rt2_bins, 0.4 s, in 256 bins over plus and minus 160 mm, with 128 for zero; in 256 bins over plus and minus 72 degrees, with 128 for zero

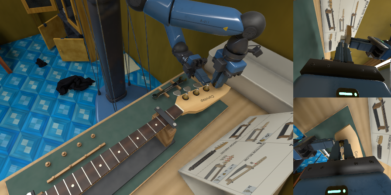R 563 52 163, 0 1 -100, 95 -32 -1, 16. L 519 64 124, 94 -34 0, 0 0 100, 4. Base. Camera 697 -456 605, -44 44 -78, 66 75 6

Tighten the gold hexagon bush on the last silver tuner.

0 128 128 128 128 128 82 171 128 128 128 128 128 128 255 128 128 128
